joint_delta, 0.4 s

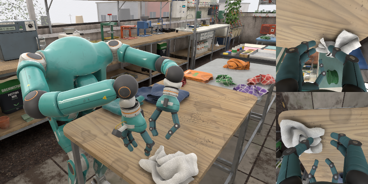R joints 98 42 -44 68 74 -98 -143, 646 -125 877, 8 15 -99, -99 -7 -9, 46, tips 0 -32 146, 12 31 147, -12 31 147. L joints 99 41 -54 73 -92 71 66, 644 -1 873, 16 -50 -85, 96 30 1, 32, tips 0 25 145, 12 -24 147, -12 -24 147. Torso joints 383. Base. Camera 1024 -510 1317, -65 65 -39, 71 70 -1

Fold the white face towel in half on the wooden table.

R505492495486494501497501t500500500i500500500m500500500 L493499503500498487513500t500500500i500500500m500500500 B500500500
